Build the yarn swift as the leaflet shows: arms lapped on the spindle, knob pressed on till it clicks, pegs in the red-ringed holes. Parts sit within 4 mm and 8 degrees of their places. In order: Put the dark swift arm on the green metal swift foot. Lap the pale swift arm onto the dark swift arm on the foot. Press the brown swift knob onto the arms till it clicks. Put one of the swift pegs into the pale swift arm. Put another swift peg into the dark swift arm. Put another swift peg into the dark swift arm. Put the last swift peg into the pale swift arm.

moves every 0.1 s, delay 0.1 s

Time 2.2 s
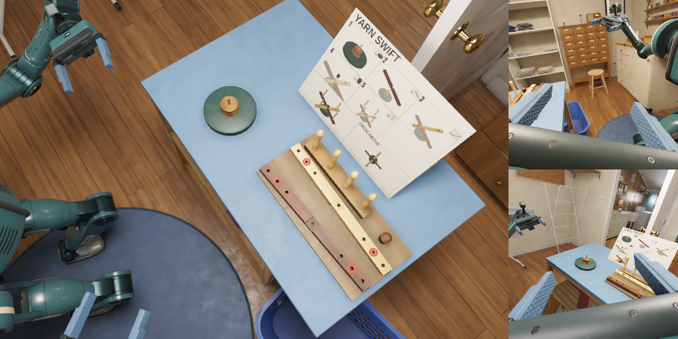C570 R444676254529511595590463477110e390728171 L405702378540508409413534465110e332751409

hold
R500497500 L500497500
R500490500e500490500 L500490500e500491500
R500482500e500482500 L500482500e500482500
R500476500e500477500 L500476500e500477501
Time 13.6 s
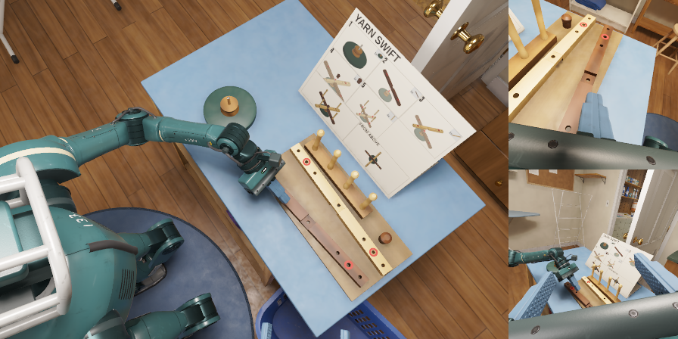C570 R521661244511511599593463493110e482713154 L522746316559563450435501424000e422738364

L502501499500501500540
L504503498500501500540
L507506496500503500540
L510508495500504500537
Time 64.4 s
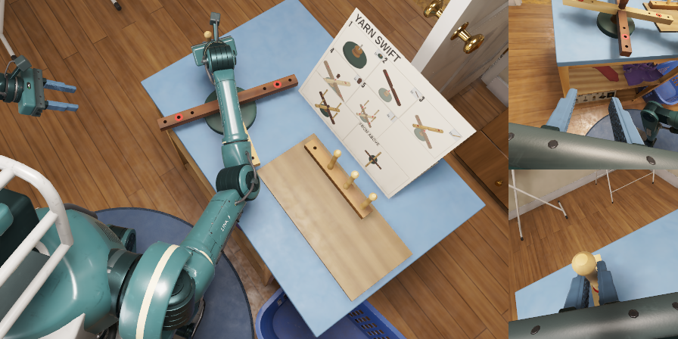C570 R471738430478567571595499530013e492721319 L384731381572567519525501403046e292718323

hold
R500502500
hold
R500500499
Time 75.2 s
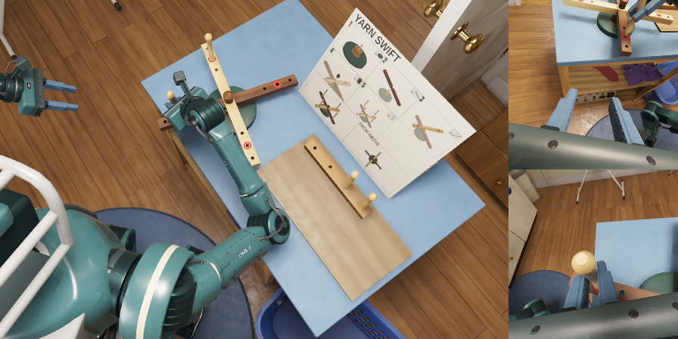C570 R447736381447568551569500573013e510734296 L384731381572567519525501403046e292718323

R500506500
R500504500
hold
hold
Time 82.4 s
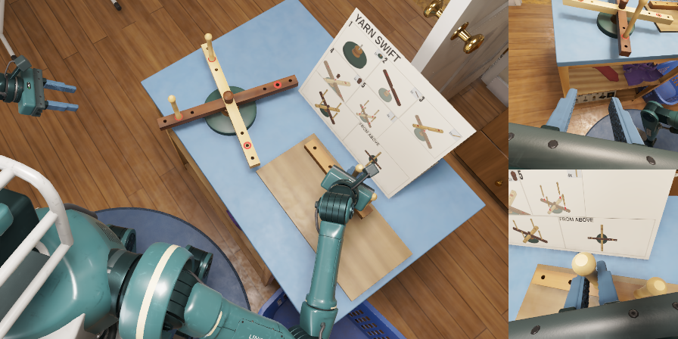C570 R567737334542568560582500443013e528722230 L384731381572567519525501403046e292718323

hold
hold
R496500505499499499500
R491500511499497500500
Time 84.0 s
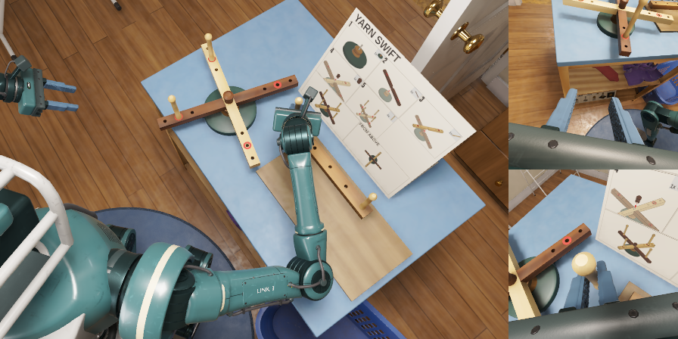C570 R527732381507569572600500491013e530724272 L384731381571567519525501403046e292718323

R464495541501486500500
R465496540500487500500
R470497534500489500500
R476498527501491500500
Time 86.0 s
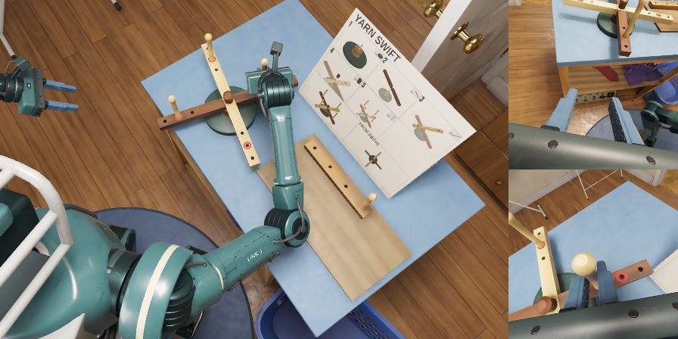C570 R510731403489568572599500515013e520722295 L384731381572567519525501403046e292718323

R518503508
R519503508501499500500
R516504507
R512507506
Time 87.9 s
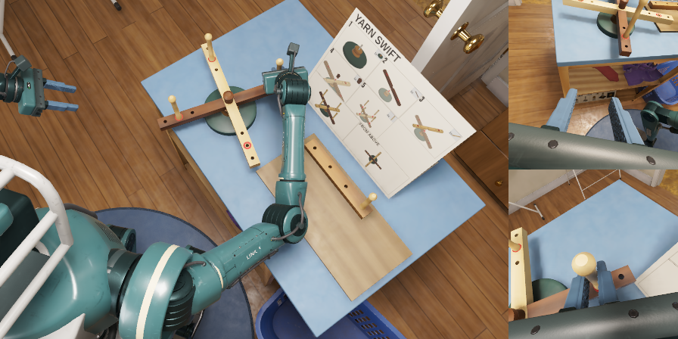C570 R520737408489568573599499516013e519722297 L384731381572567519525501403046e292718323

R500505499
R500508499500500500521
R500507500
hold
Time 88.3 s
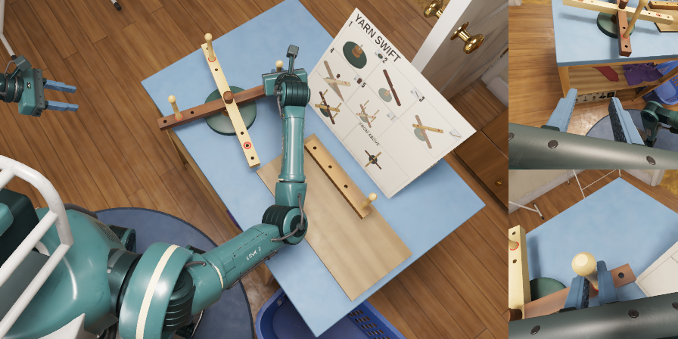C570 R520740408489568573599499516013e519723296 L384731381572567519525501403046e292718323

hold
hold
hold
hold
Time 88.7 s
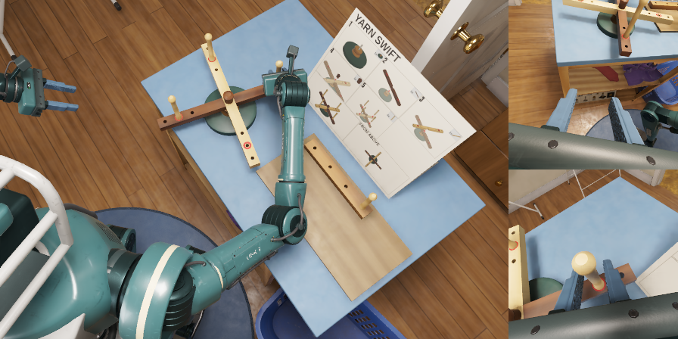C570 R520740408489568573599499516034e519723296 L384731381572567519525501403046e292718323

hold
R501500499
R501499497
R501497493
R502495485500501500500e505505488
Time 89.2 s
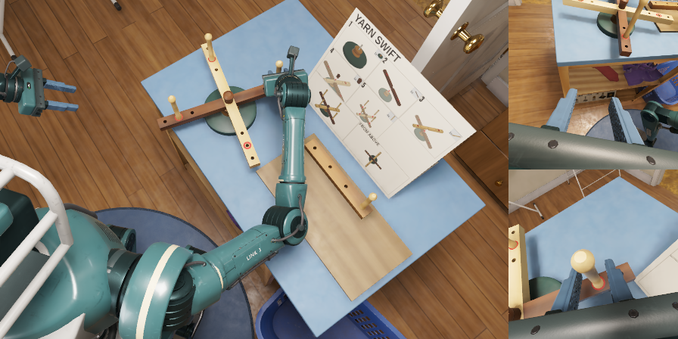C570 R520739406489568573599499516034e520723295 L384731381572567519525501403046e292718323

R504495477
R506495468500503500500
R507496461500506500500
R509498455499508500500
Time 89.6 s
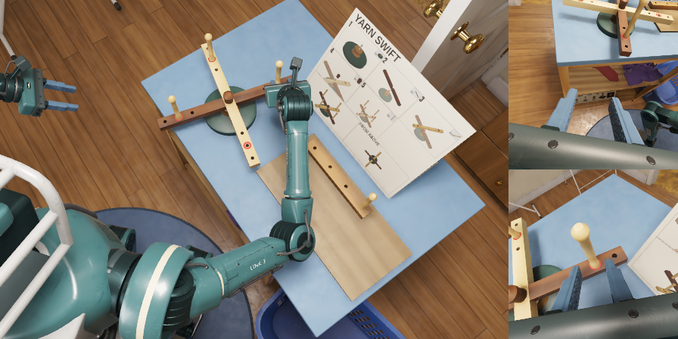C570 R522737391494568573600499510034e525726283 L384731381572567519525501403046e292718323

R510501451499510501500
R512503449500511501500
R514504449500511500500
R516504450500511500500
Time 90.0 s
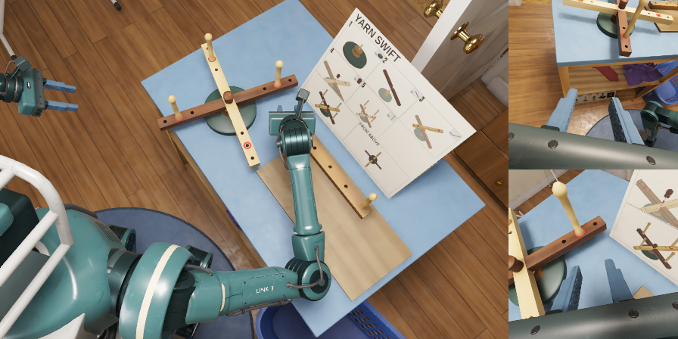C570 R527738372503568573600499496034e532723261 L384731381572567519525501403046e292718323

R517505451499511501500
R516504459499509501500e510463454
R513504467500507500500e506465464
R511504472500507500500e499485471
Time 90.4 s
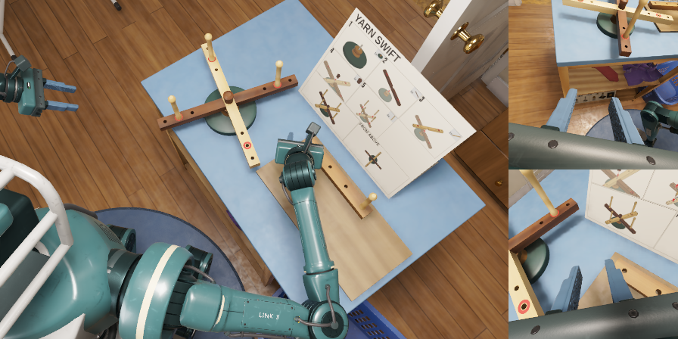C570 R534740354513568572598500482034e536709241 L384731381572567519525501403046e292718323

R514504469500508500500e487516471
R521505462499509500500e478532467
R528507456499511500500e473532465
R531507454499512500500
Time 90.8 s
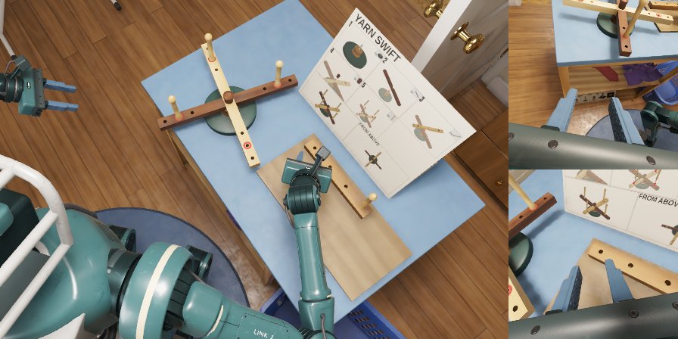C570 R542742338523568570595500469034e528719227 L384731381572567519525501403046e292718323

R533507455500512500500
R535507458500512500500
R537507461499512500500
R538505463499511500500
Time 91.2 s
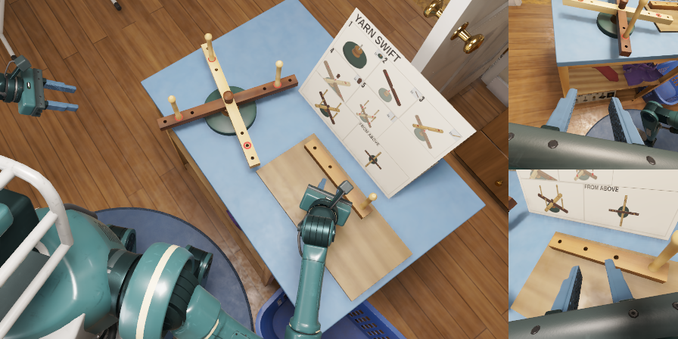C570 R555744323533568566590500455034e518727216 L384731381572567519525501403046e292718323

R535504468500510500500
R531503474500509500500e493501492
R523502483500506500500
R514501490499504500500
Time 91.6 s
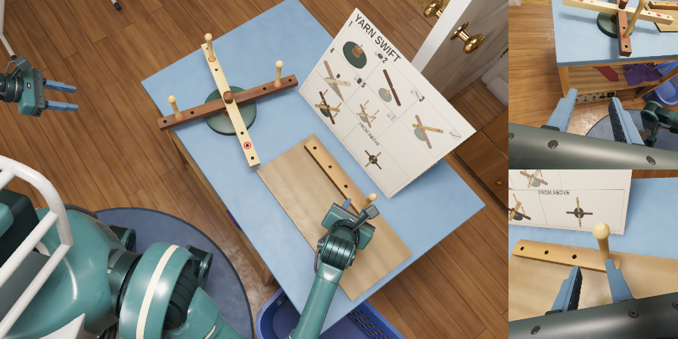C570 R569745312540568561583501445034e514728213 L384731381572567519525501403046e292718323

R507500495
hold
hold
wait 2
R502502504
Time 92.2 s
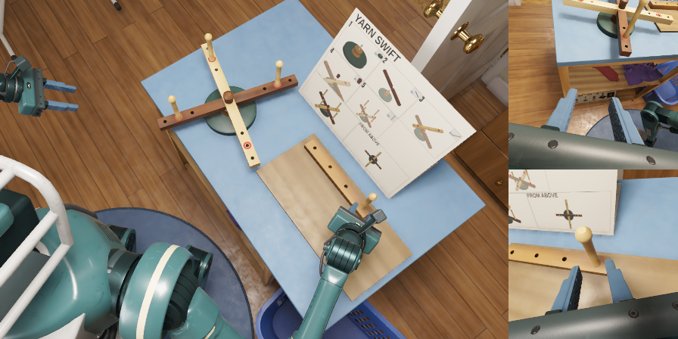C570 R570745311541568560583500444034e514728213 L384731381572567519525501403046e292718323

R505504508
R509507512500500499500
R511509515
R511508516
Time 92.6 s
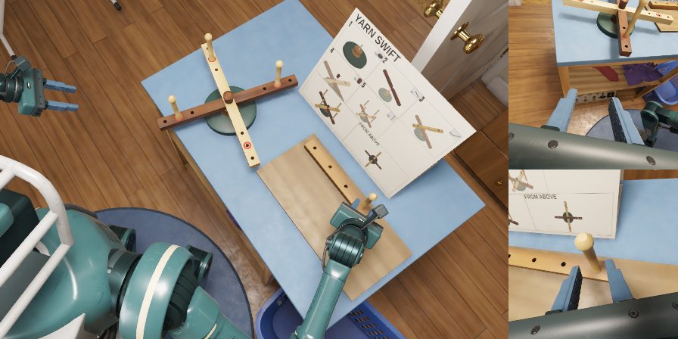C570 R574748317542568560583499444034e517727216 L384731381572567519525501403046e292718323

R509507514
R506505509501500500500
R504502505
hold
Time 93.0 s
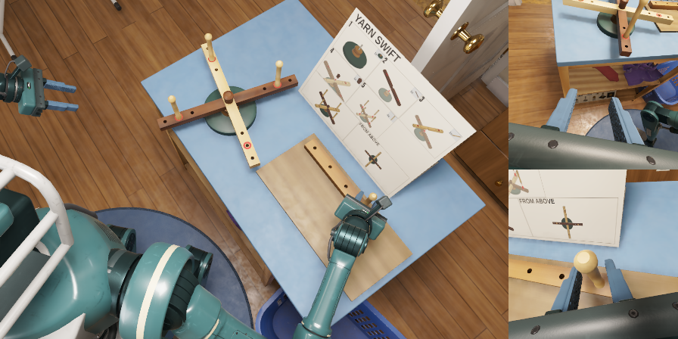C570 R577749320542567561583500443034e520726220 L384731381572567519525501403046e292718323

hold
hold
R500500500500500500466
hold
hold
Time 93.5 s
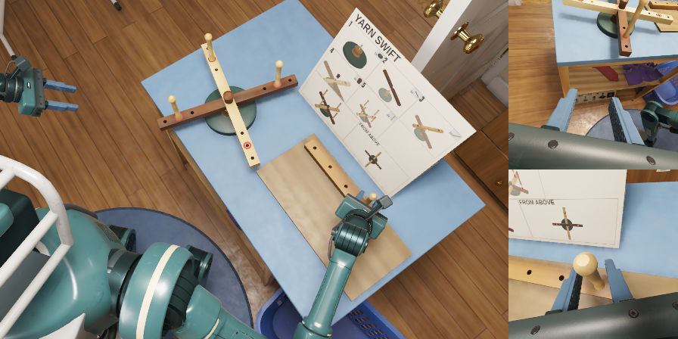C570 R577749320542567561583500443020e520726220 L384731381572567519525501403046e292718323

hold
hold
R499500500
R499499500
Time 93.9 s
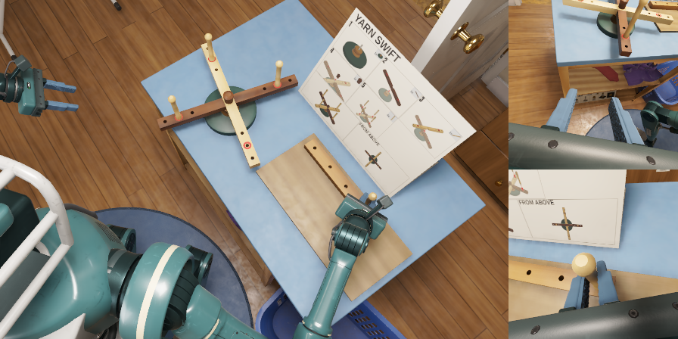C570 R577749320542567561582500443012e520726220 L384731381572567519525501403046e292718323

R499497500
R500492500
R500485500
R500481500
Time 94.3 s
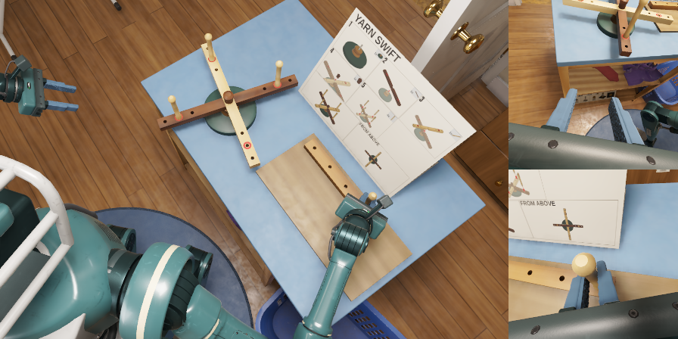C570 R577746320542567561583500444013e521725220 L384731381572567519525501403046e292718323

R500478500
R500479500
R500484500
R500492500
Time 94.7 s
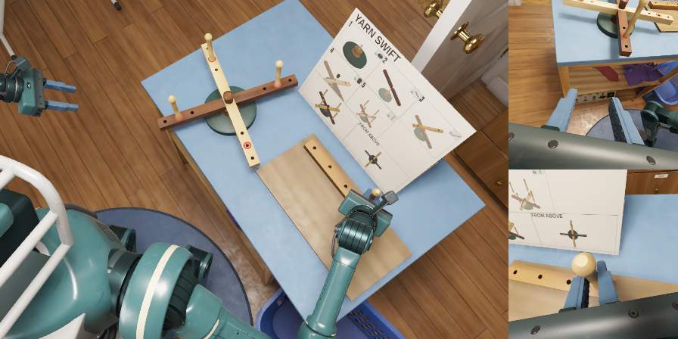C570 R576738320542567561583500444013e523723221 L384731381572567519525501403046e292718323

R500496500
hold
hold
hold
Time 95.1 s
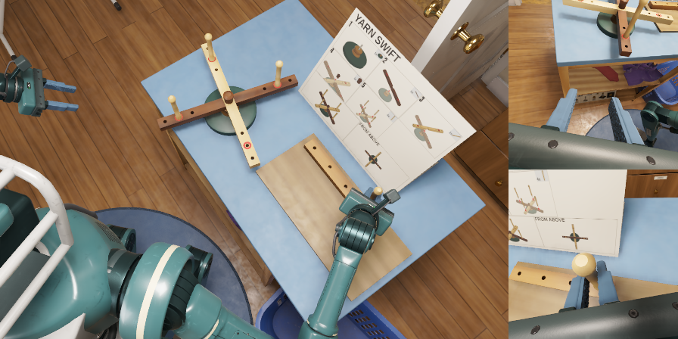C570 R576737320542567561583500444013e523723221 L384731381572567519525501403046e292718323

R495500502500498500500
R489500505500495500500
R478499509500492500500
R468499513500488500500e499497497
R459498516500485500500
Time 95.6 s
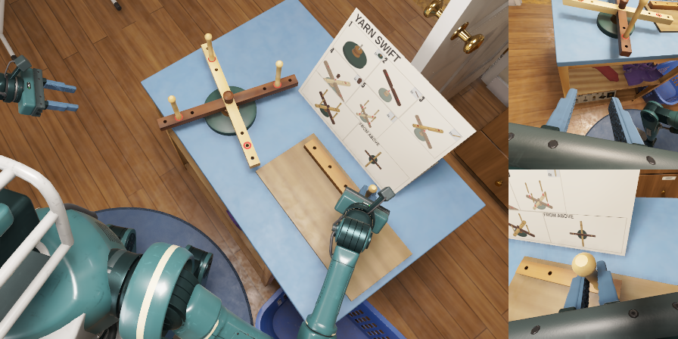C570 R570737323537567564587500451013e522723220 L384731381572567519525501403046e292718323

R454497517500483500500
R452496518500482501500
R452495518500482501500
R452494518500482500500
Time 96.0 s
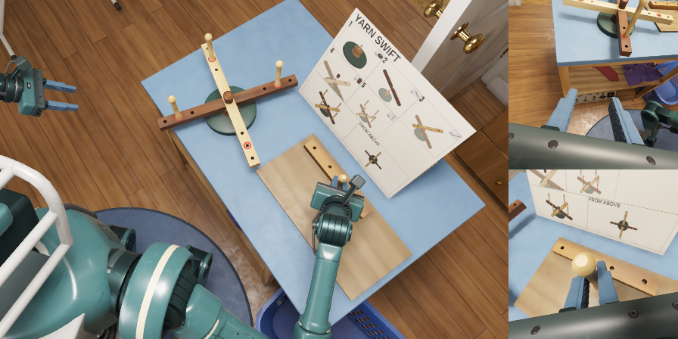C570 R550736329519568571597500474013e523722221 L384731381572567519525501403046e292718323

R451495518500482500500e510489506
R451494518500481500500
R452495517500481501500
R452494517500482501500
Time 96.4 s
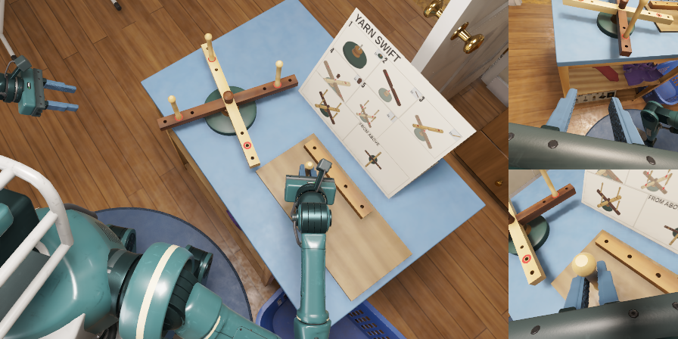C570 R529733337500568573600499501013e528717224 L384731381572567519525501403046e292718323

R452494517500482500500
R452495517500482500500e518471520
R452495516501482501500e519458522
R454495515501483501500
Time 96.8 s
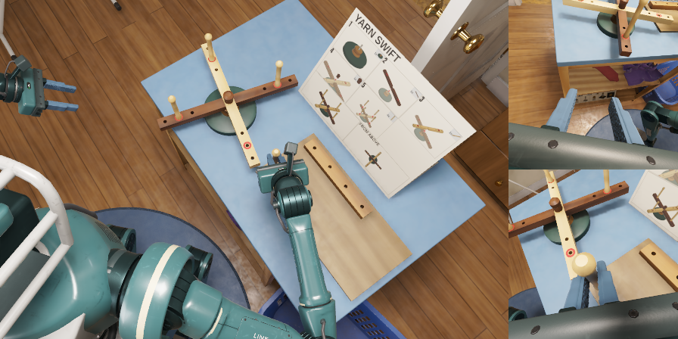C570 R506731344479568570596500530013e536703233 L384731381572567519525501403046e292718323

R456497514500484500500
R463497512500486500500
R470498510500488500500
R479499508501492501500
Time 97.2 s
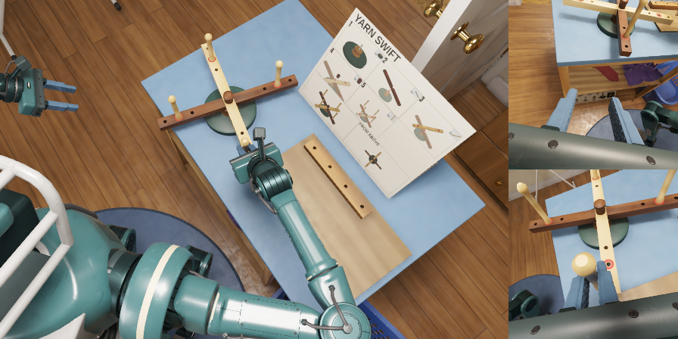C570 R490730349465569564587500548013e539675247 L384731381572567519525501403046e292718323

R487500505501495501500
R494500502
hold
hold
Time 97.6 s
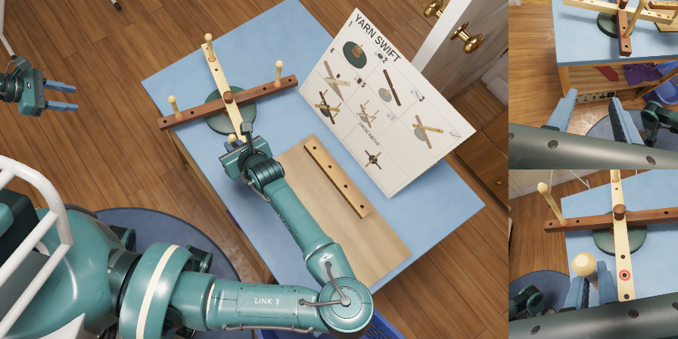C570 R486730350461568562585500552013e539671251 L384731381572567519525501403046e292718323

hold
R503500502
R505500505
R508501509
R511502513
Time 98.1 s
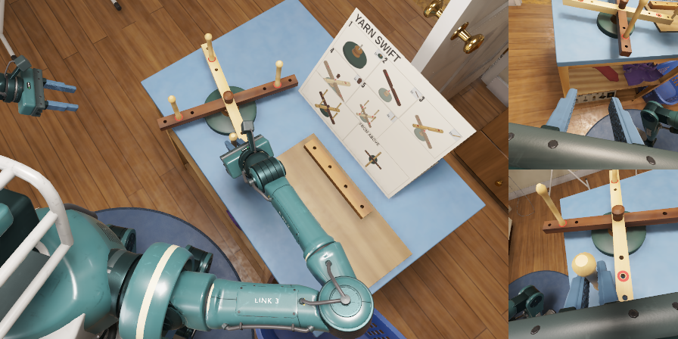C570 R488730352461568562585500552013e539670252 L384731381572567519525501403046e292718323

R514503515
R514503516
R512505514
R509506510
